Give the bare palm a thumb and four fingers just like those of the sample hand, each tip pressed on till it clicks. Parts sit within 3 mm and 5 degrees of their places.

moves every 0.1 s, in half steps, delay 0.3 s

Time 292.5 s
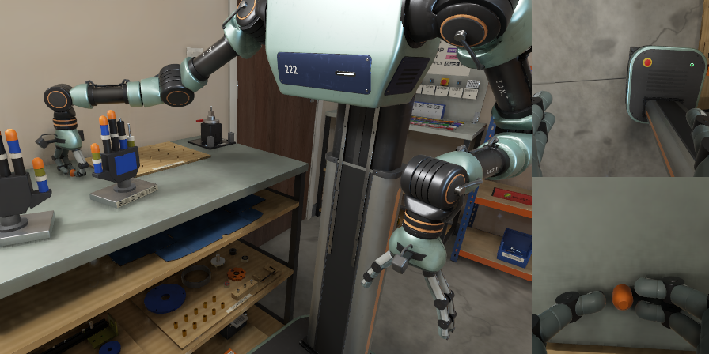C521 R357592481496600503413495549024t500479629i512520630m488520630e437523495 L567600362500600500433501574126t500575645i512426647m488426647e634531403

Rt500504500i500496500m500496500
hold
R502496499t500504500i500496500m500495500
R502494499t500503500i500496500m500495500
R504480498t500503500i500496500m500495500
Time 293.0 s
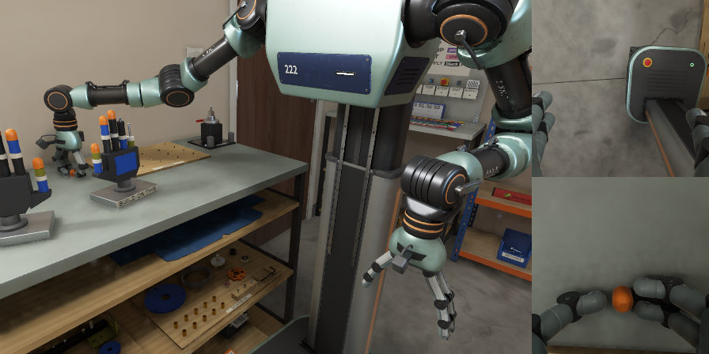C521 R357592481496600503413495549019t500481629i512518630m488518630e437524494 L567600362500600500433501574126t500575645i512426647m488426647e634531403

R506464494t500503500i500496500m500495500
R517454486501502502500t500503500i500496500m500495500
R531456474501504502500t500504500i500496500m500495500
R550462457500506500500t500504500i500496500m500495500
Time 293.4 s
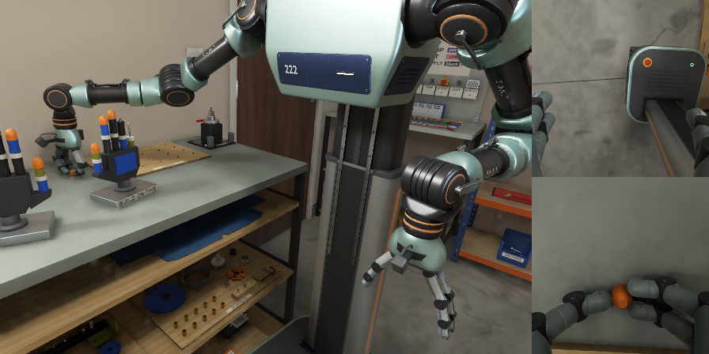C521 R357589481496600503413495549011t500485630i512513630m488512630e437523496 L567600362501600500433501574126t500575645i512426647m488426647e634531403

R562468446500508500500t500504500i500495500m500495500
R568474440500508500500t500504500i500495500m500496500
R566476441500506500500t500504500i500495500
R558482448t500505499i500497500
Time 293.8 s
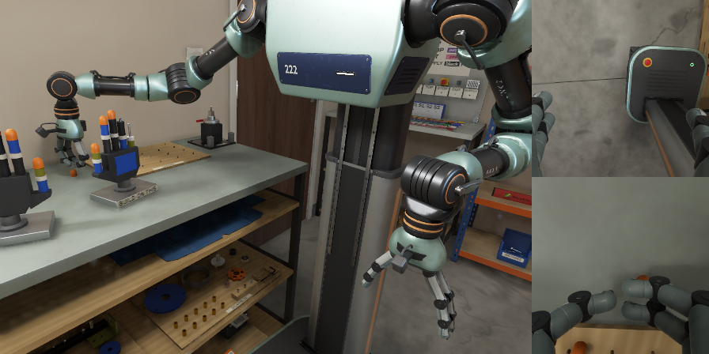C521 R366581472495600504415494553001t500489630i512509630m488507630e441523504 L567600362500600500433501574126t500575645i512426647m488426647e634531403

R546486459499502498500t500501498m500498499
R526492477499502498500t500504497i500497498m500496498
Rt500506496i500494497m500494497
R502498499t500507496i500494497m500494497
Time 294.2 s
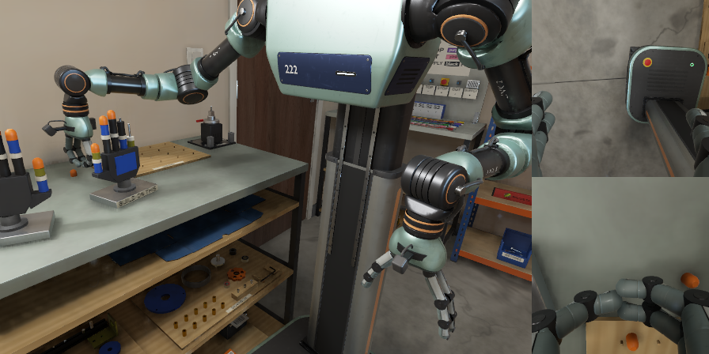C521 R377578463494600504417493555000t500493630i512504630m488504630e444524507 L567600362500600500433501574126t500575645i512426647m488426647e634531403

Rt500503499i500498499m500498499
Rt500499501i500501501m500501501
R503492501 L502494499
R503480501e501482502 L502482499e500484500
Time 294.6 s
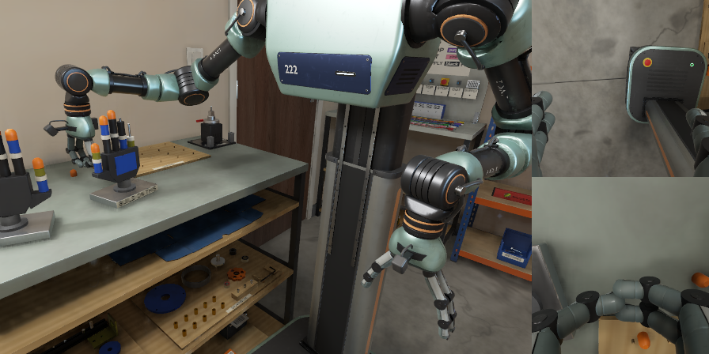C521 R379577461495600504417494556000t500495628i512503629m488502630e445524507 L567600362500600500433501574126t500575645i512426647m488426647e634531403

R502468499t500501499e500470500 L503470501e499468503
R502456499m500499499e500458500 L503458501e501458502
R504450498e499456503 L503452501e503458496
R503446501e497452504 L502448499e503456494
R502452499e498454501 L502454499e501456497
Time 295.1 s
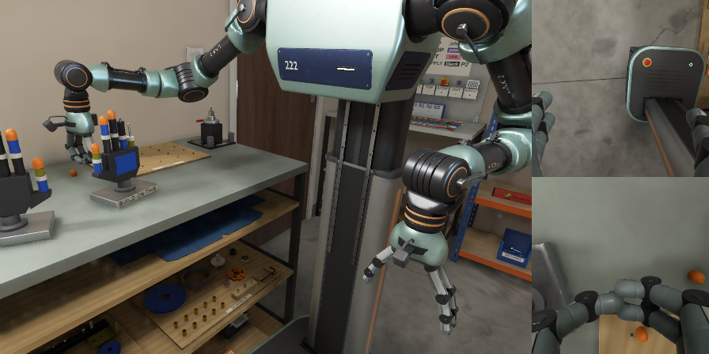C521 R379572461495600504417494556000t500494629i512503630m488503630e444519507 L567596362500600500433501574126t500575645i512426647m488426647e634525403

R502452499e500454500 L502454499e502456499
R502452499e500456500 L502454499e500456500
R503452501e500456500 L502454499e502456499
R503456501e500456500 L502458499e498456501
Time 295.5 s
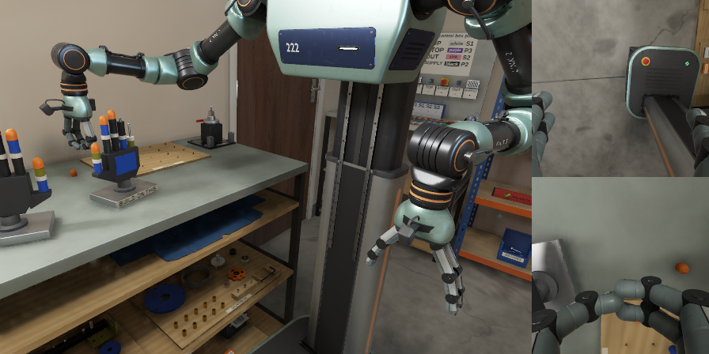C521 R379562460495600504417494556000t500494629i512503630m488503630e444509507 L567585362500600500433500574126t500575645i512426647m488426647e634516403

R503456501e500456500 L503456501e500456500
R502454499e500456500 L503454501e500456500
R502454499e500458500 L502456499e500458500
R502456499e500458500 L502460499e498458501
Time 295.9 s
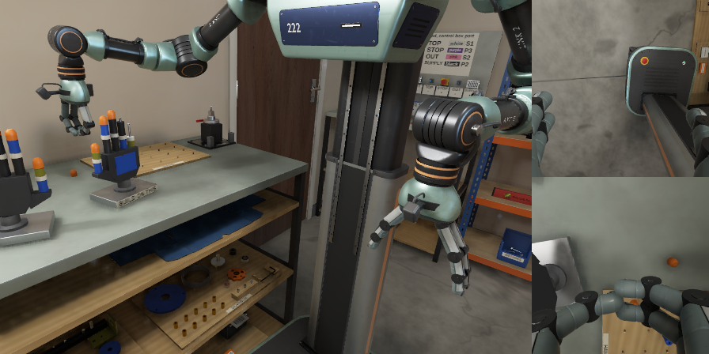C521 R379553461495600504417494556000t500494629i512503630m488503630e444500507 L567576362500600500433501574126t500575645i512426647m488426647e634507402

R502456499e500458500 L502458499e498458501
R502458499e500458500 L503458501e499458503
R503456501e500458500 L503456501e500458500
R503456501e500458500 L502458499e500458500
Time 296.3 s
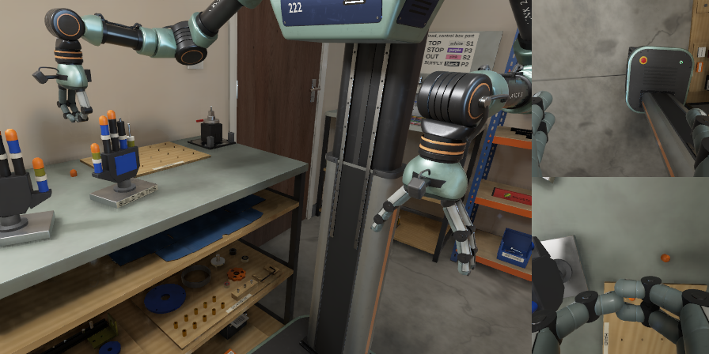C521 R379543460495600504417494556000t500494629i512503630m488503630e444490507 L567567362500600500433501574126t500575645i512426647m488426647e634498403

R503462501e502460499 L502464499e497458504
R502472499e503468496 L502474499e495464507
R502484499 Le496478505
hold
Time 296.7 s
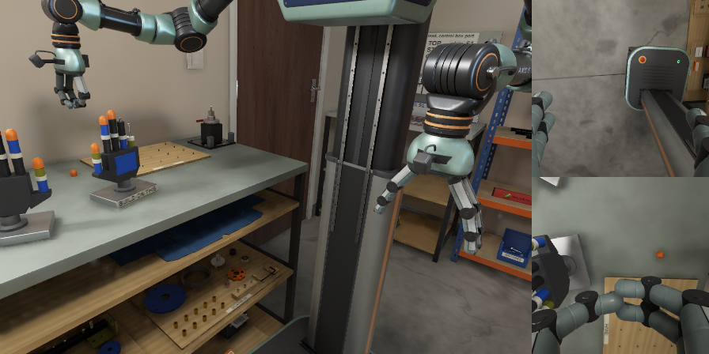C521 R379535461495600504417494556000t500494629i512503630m488503630e444482507 L567558362500600500433501574126t500575645i512426647m488426647e634489403

hold
hold
L503496501
hold
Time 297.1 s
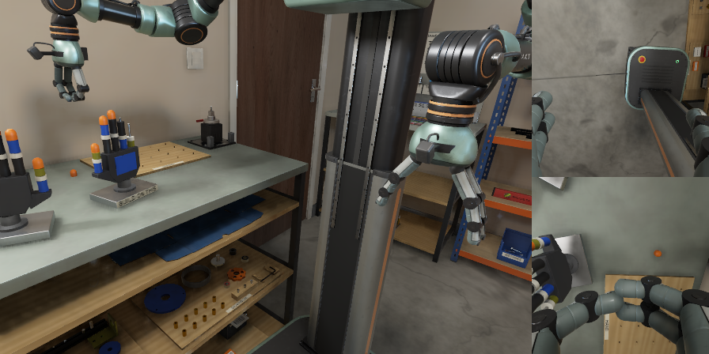C521 R379533460495600504417494556000t500494629i512503630m488503630e445480507 L567556362500600500433500574126t500575645i512426647m488426647e633486403

B494498502
B481495505
B466491508
B458489510
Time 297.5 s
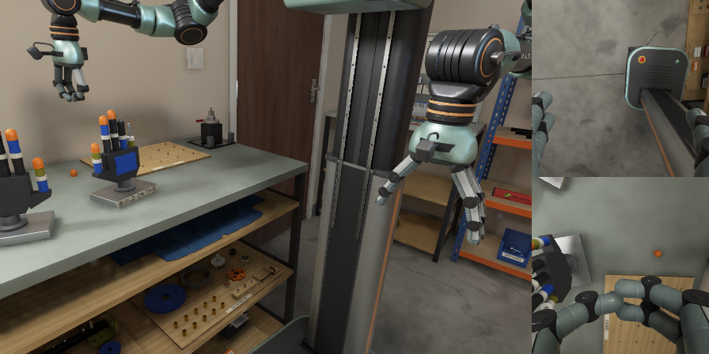C521 R379532461495600504417494556000t500494629i512503630m488503630e445480507 L567556362500600500433500574126t500575645i512426647m488426647e634486404

B462489510
B473492507
hold
hold
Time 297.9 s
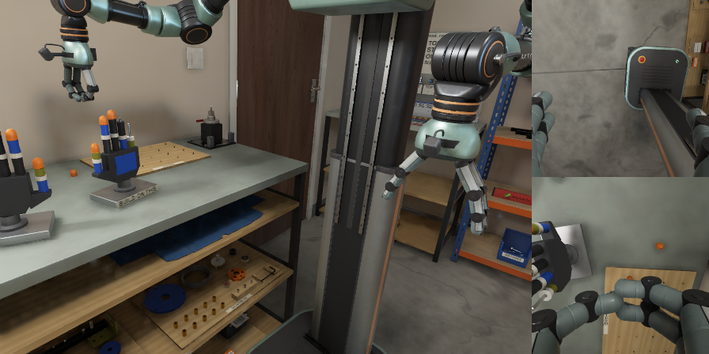C521 R386532468495600504416494554000t500494629i512503630m488503630e451479518 L576555375500600500431500573126t500575645i512426647m488426647e644485420

hold
hold
hold
hold
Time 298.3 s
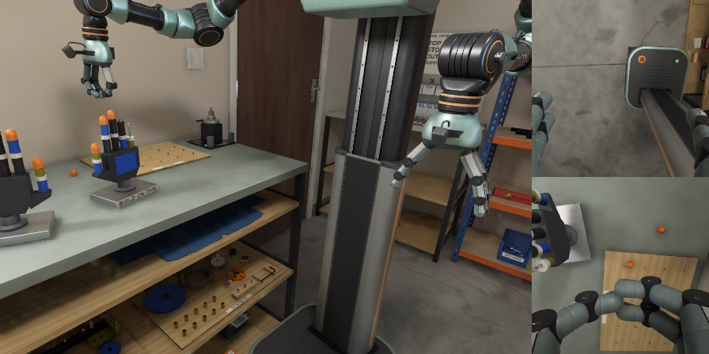C521 R388532472495600503415494553000t500494629i512503630m488503630e452480518 L579555379500600499431501572126t500575645i512426647m488426647e644487422

hold
hold
hold
hold
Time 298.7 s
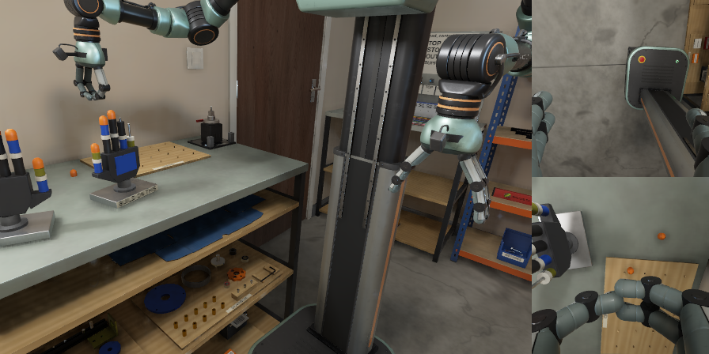C521 R388532471495600504415494553000t500494629i512503630m488503630e452479520 L579555379500600500431500572126t500575645i512426647m488426647e645486422

R520498477500506500500
R546498461501512502500
R564498450502518504500
R573496441501522502500
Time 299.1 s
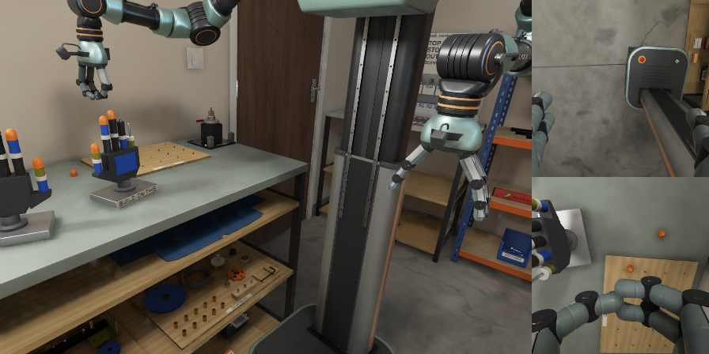C521 R388532470495600504416494553000t500494629i512503630m488503630e453480519 L579556379501600500431500572126t500575645i512426647m488426647e644486422

R568496439501522502500
R559498444503518501500
R550500453503514501500
R537498466500510500500
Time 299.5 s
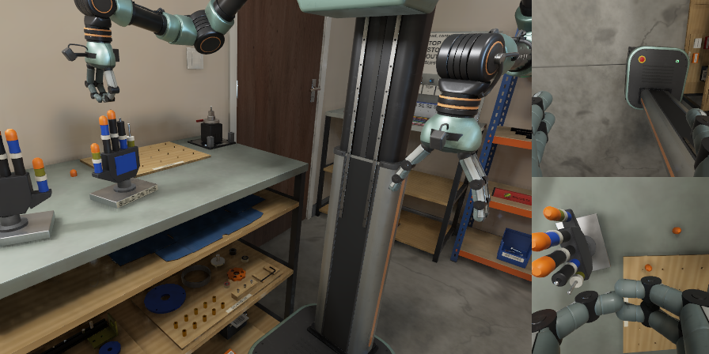C521 R401532460494600505424492564000t500494629i512503630m488503630e458489513 L579555379500600500431501572126t500575645i512426647m488426647e644486422

R522498482500506500500
R509498496
hold
hold
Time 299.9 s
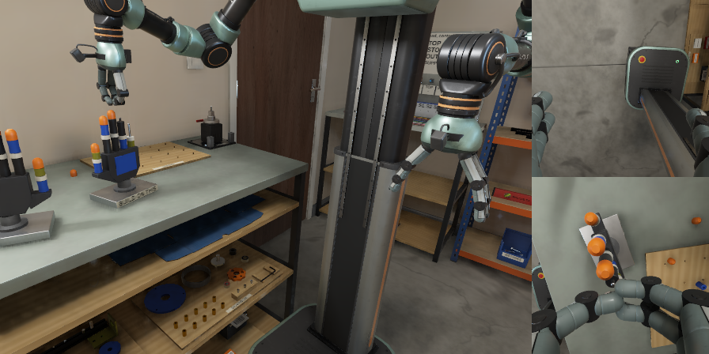C521 R410532450494600506430491571000t500494629i512503630m488503630e462496505 L579556379500600500431500572126t500575645i512426647m488426647e644486422

hold
hold
hold
R503500501
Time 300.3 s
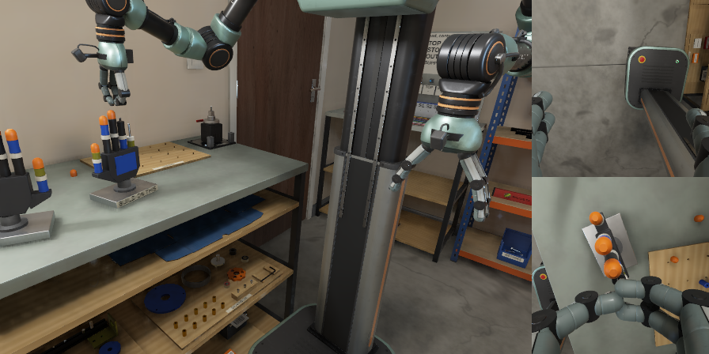C521 R410532450494600507430491571000t500494629i512503630m488503630e462496505 L579556379500600500431500572126t500575645i512426647m488426647e645486422

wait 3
Rt500499500i500501500m500501500
Rt500494500i500507500m500507500
Rt500488502i500513500m500513500
Rt500487501i500514500m500514500
Rm500510501
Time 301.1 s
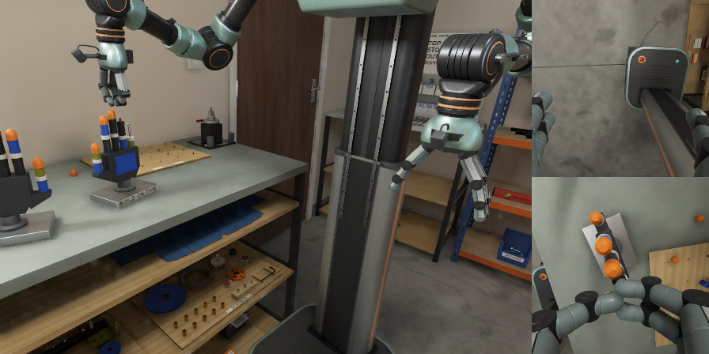C521 R410533450494600507430491571000t500493629i512504630m488504630e463496505 L579556379500600500431500572126t500575645i512426647m488426647e645486422

hold
Rt500499500
hold
hold
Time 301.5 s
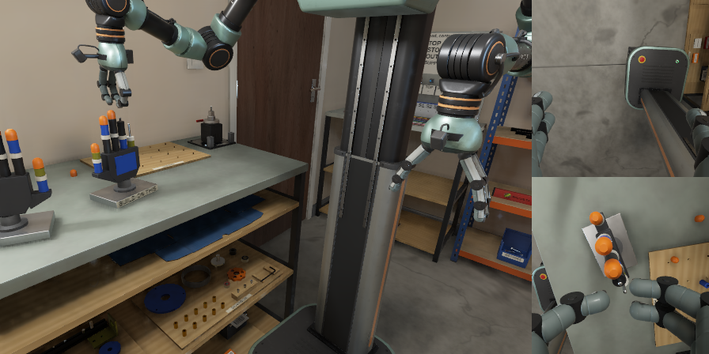C521 R410533450494600507430491571020t500480630i512518630m488517630e463496505 L579556379500600500431500572126t500575645i512426647m488426647e645486422

hold
R501492506
R497484517
R490490534500504500500
R483510551499508498500
R478532563497510499500
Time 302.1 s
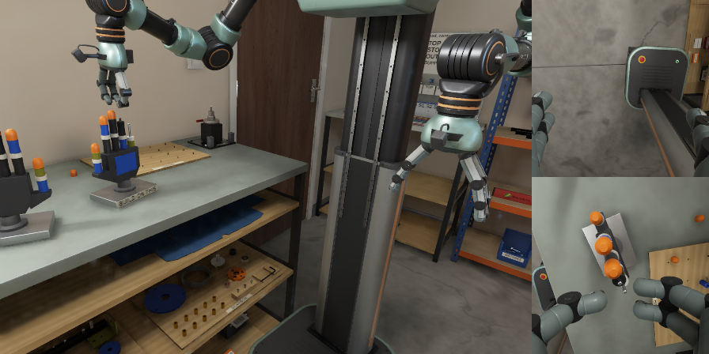C521 R410532451494600507430491571022t500480630i512519630m488518631e462496506 L579556379500600500431500572126t500575645i512426647m488426647e645486422

R473550567497512499500
R470566569497512499500
R468574561497510499500
R465580556498510501500
